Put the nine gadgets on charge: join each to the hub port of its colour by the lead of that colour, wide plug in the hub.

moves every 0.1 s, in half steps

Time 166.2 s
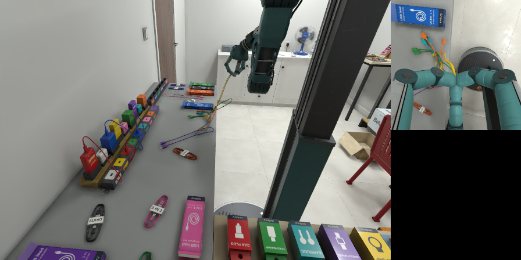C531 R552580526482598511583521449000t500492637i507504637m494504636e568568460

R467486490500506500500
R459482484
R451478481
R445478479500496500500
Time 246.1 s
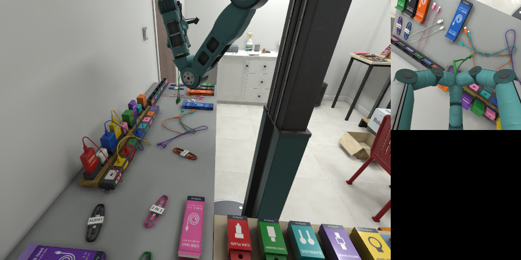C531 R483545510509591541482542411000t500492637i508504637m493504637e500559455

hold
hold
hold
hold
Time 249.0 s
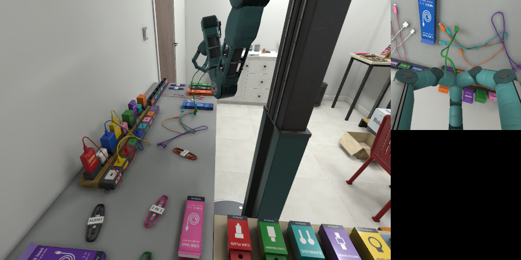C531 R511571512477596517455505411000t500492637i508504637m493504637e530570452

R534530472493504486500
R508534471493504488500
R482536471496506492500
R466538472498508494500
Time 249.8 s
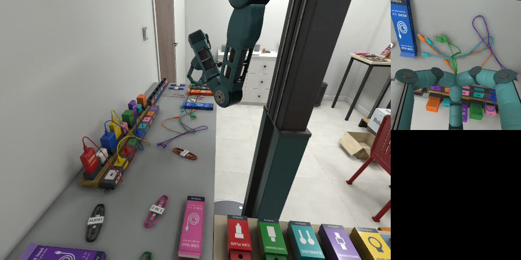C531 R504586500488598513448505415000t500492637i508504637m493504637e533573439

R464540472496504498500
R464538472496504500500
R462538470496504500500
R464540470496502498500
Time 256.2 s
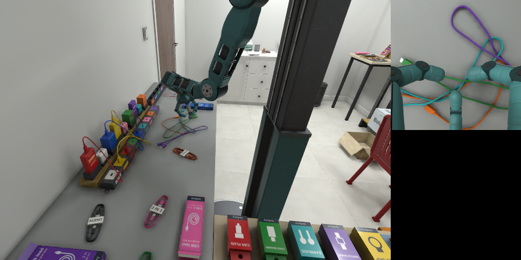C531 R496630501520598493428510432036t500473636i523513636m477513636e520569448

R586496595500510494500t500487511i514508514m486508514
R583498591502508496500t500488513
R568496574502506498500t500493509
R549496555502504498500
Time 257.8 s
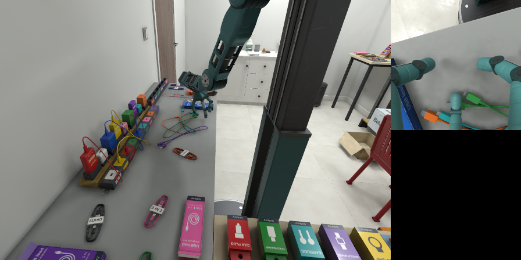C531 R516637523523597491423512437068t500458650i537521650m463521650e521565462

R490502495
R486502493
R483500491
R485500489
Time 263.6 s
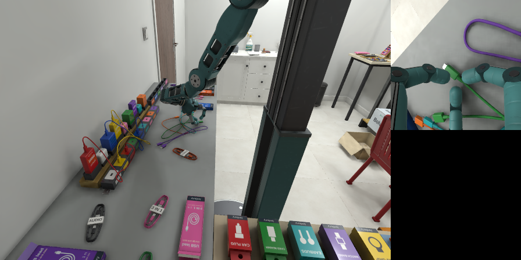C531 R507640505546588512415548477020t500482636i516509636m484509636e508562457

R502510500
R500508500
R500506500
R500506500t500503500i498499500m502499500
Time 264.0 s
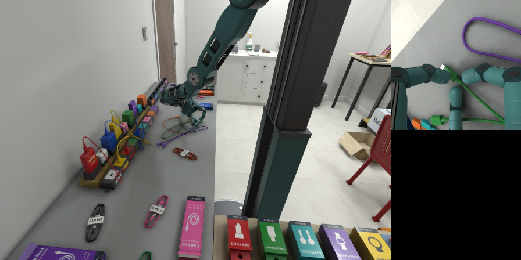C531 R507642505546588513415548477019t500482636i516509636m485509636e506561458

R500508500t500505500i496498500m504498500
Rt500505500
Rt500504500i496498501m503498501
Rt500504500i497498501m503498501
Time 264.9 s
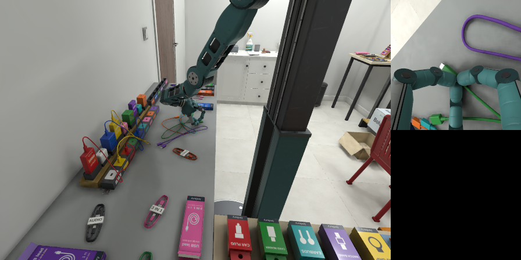C531 R507642505546588513415548477004t500491636i510506638m491505638e506561459

Rt500500499i497498498m503498498
Rt500502498i493496496m507496496
Rt500504497i490494494m510494494
Rt500505497i490494493m510494493
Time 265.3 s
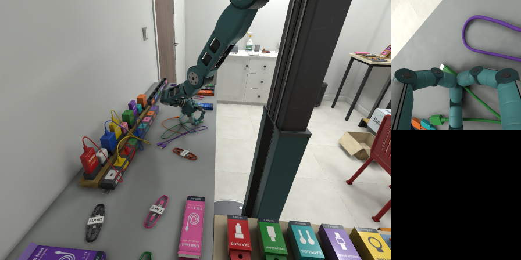C531 R507642505546588513415548477002t500493634i509505637m491505637e506561459

hold
hold
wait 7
R502500498
R502494498
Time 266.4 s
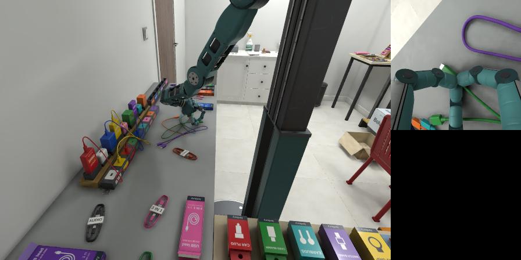C531 R507642505546588513415547477001t500494634i509505637m491505637e506561459

R502486498
R500478500
R502474498
R502472498
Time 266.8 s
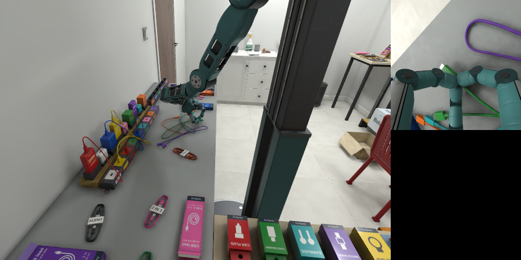C531 R507638505546588512415548477001t500494634i509505637m491505637e509564456

R500480500
R500492500
hold
hold
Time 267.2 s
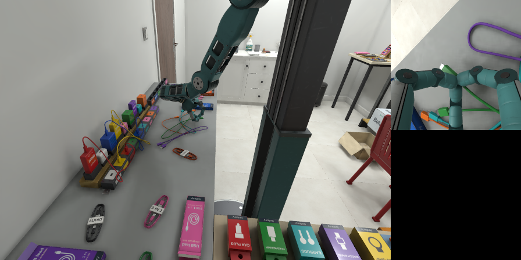C531 R507636505546588512415548477001t500494634i509505637m491505637e511565455

hold
hold
hold
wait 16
R494476504502496500500t500505497i489493491m511493491
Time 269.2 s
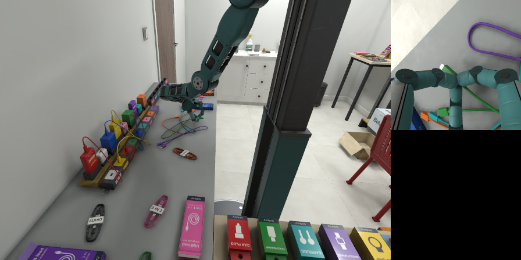C531 R507635505546588513415548477001t500494634i509505637m492505637e511565455

R484450509502492502500t500508495i485491487m515491487
R461430516502484508500t500508494i484491486m516491486
R435422524505478512500t500508494
R415426521503476518500
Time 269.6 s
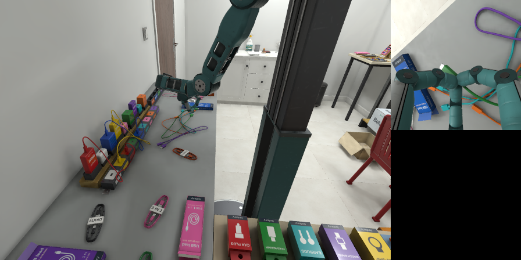C531 R497621509539590520416543467000t500494634i509505637m491505637e512566451

R403438514499478522500
R396456504494484528500
R389470492488488533500
R391486480480492535500
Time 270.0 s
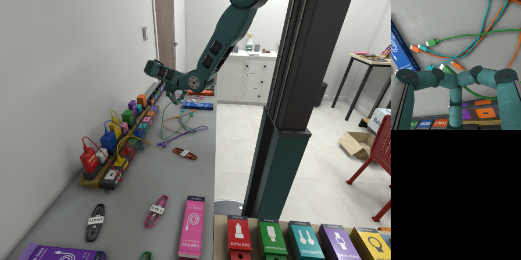C531 R478613509520596519414527457000t500494634i509505637m491505637e506563453

R392496470476496537500
R396504464474504540500
R399504458474510542500
R405502451472518542500
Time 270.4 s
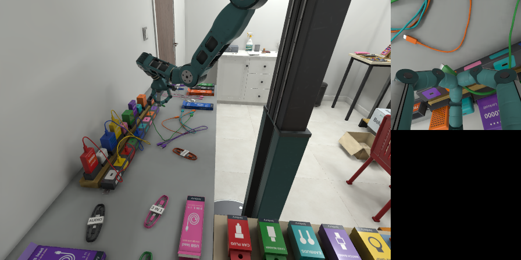C531 R453613500490599500410491458000t500494634i509505637m491505637e499558456

R409496449472524544500
R413488447475532546500
R417478449477538549500
R423468450483540555500
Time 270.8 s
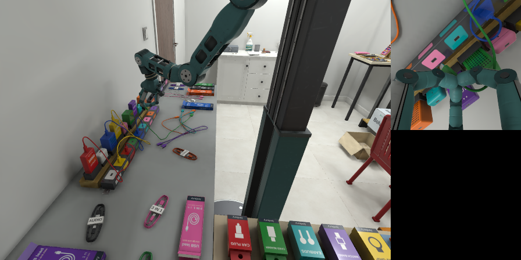C531 R434610489457590490412456483000t500494634i509505637m491505637e498558457

R427460458489540561500
R432462464496538566500
R438470472502534568500
R455492483503524552500
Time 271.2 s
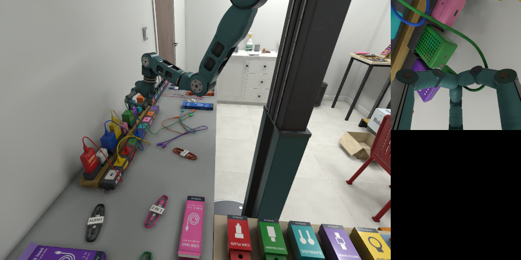C531 R419602483422562504438422503000t500494634i509505637m491505637e507565449

R469512492504512532500
R484516499503506514500
hold
R502502502500500502500
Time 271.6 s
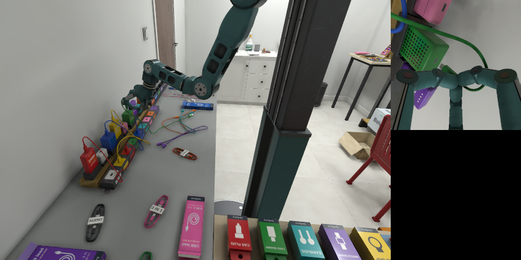C531 R416604482417554508446416505000t500494634i509505637m491505637e511567446

hold
R502500500
hold
hold
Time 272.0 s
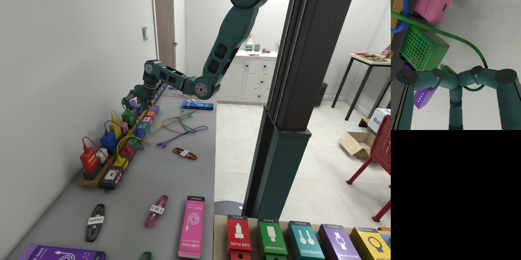C531 R416604483416554508446416504000t500494634i509505637m491505637e512567446

hold
hold
hold
hold
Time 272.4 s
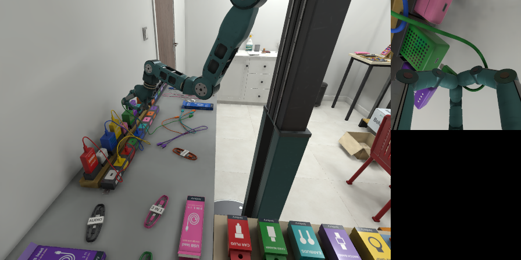C531 R416604483416554508446416504000t500494634i509505637m491505637e512567446

hold
hold
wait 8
R498508500498500500500
R496516500498500502500
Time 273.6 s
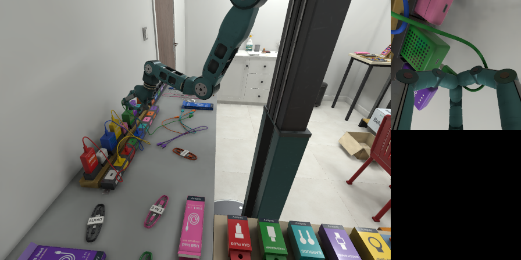C531 R416605483416554508446416505000t500494634i509505637m491505637e511567446

R496516502498500502500
R496510502
R496506502
R496506502
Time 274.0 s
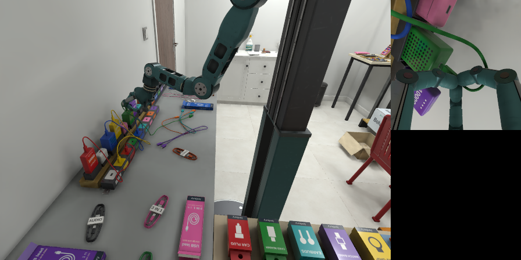C531 R415607483416553507447415505000t500494634i509505637m491505637e511567446

R498506502
R498506502
R498508502
R498512500
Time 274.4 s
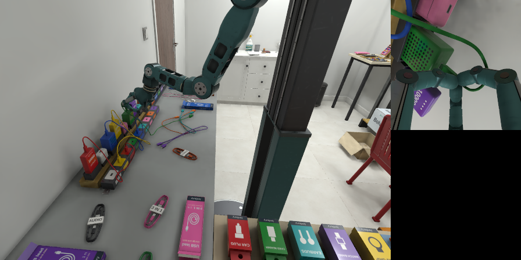C531 R415608483415553507447415505000t500494634i509505637m491505637e511567447

R500514500
R500514500
R500514500
hold
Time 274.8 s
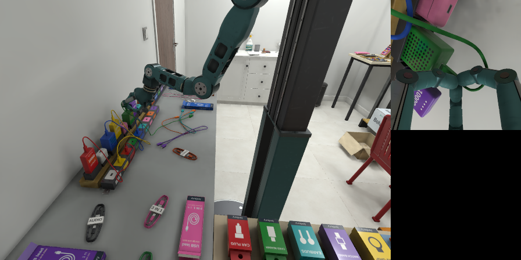C531 R415608483415552507448415505000t500494634i509505637m491505637e511567447

hold
R500518500t500514490i477487477m523487477
R500522500t500519483i472484466m528484466
R502524500i471483465m529483465
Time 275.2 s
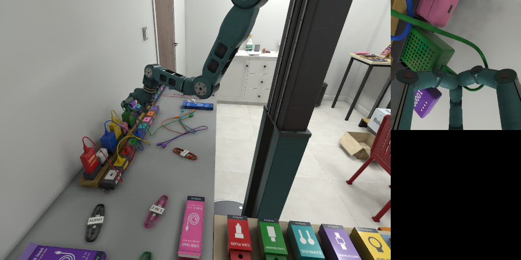C531 R415608483415552507448415505000t500495633i509505637m491505637e511567447

R502526500
R502528500
R500528500
R500530500
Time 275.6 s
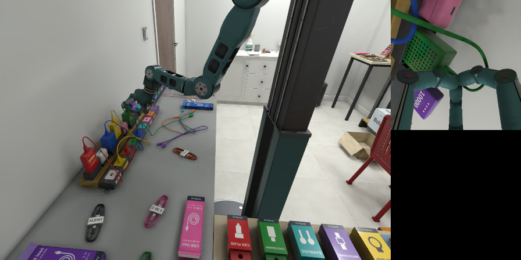C531 R415609483415551508449414505000t500495633i509505637m491505637e511567446

R500534500
hold
hold
hold
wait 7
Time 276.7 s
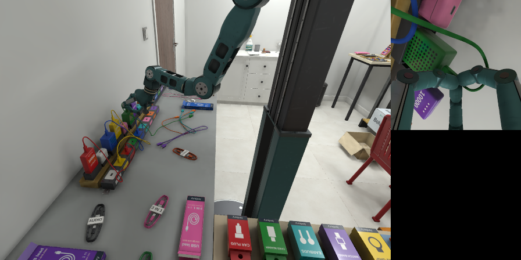C531 R415609483414551508449414505000t500495633i509505637m491505637e511567447

hold
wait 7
R500522498
R500514498i471483466m529483466
R500508498t500512489i477487476m523487476
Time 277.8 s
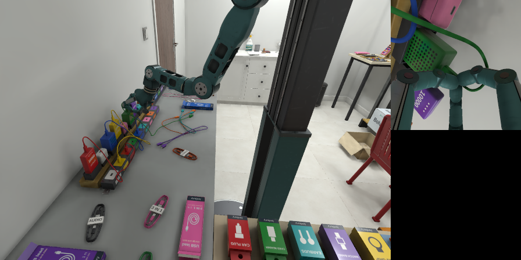C531 R415609483415552507448415505000t500495633i509505637m491505637e511567447

R500504498t500500498i491495491m509495491
R500502498t500490503i503502499m497502499
Rt500489503i505503500m495503500
R502500498i506504500m494503500
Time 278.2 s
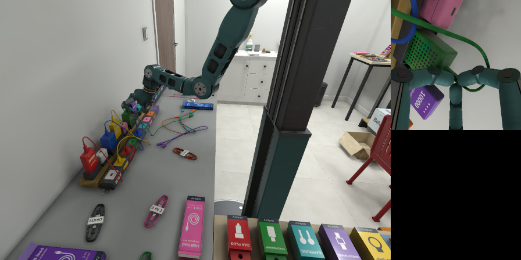C531 R415609483416553507447415505010t500486636i511506636m489507636e511567446

R506498500
R512494499m498501500
R518490499t500498500i503502500m499501500
R526484497i503502501
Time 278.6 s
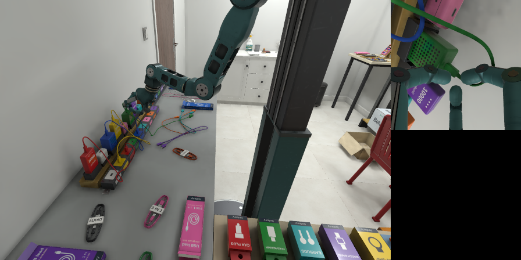C531 R418608483416553507447415505017t500483636i515509636m486508636e513568446

R534478496t500498500i503502501m499501500
R542474496
R544472497i500500501
R530482498i499499500
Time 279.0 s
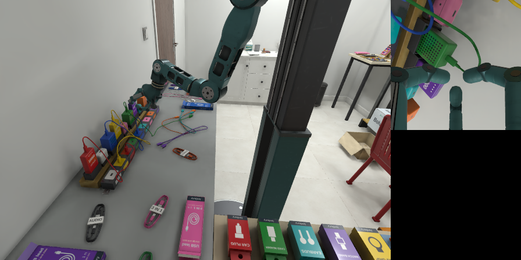C531 R426602482416553507447415505021t500482636i517510637m485509636e518570443

R512492499
hold
hold
hold
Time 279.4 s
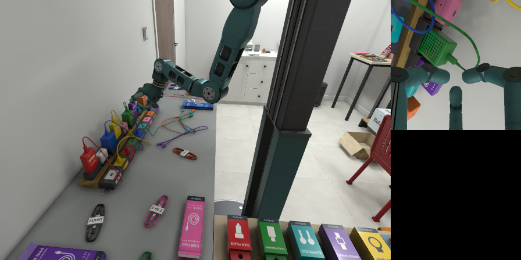C531 R427602482416553507447415505020t500482636i516509637m485509636e520570443

hold
R517502519508496492500
R538504542517492483500m499501500
R562506567524490473500
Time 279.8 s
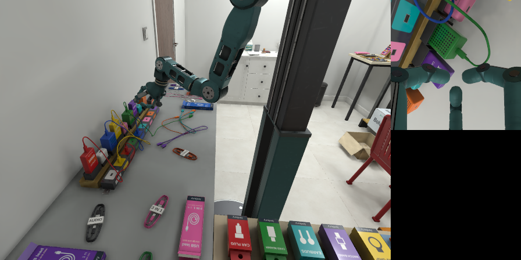C531 R432603488420559509441420497020t500482636i516509637m484509636e519570444

R579510580528488464500t500499500i501500500
R589512585526488456500
R593514583519490455500t500498500i501501500m499501500
R595518577513496453500
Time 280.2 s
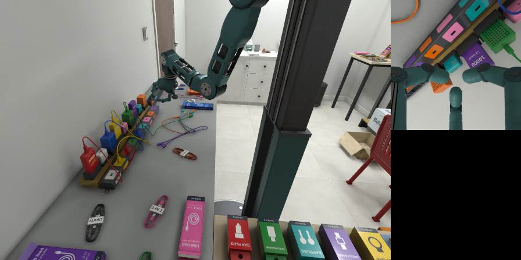C531 R450606505439578513421442480023t500480636i517510637m483510636e518569449

R596524573507498452500t500498500i501501500m498501500
R598534564501500450500t500499500
R599546556495502450500
R599562542489504453500
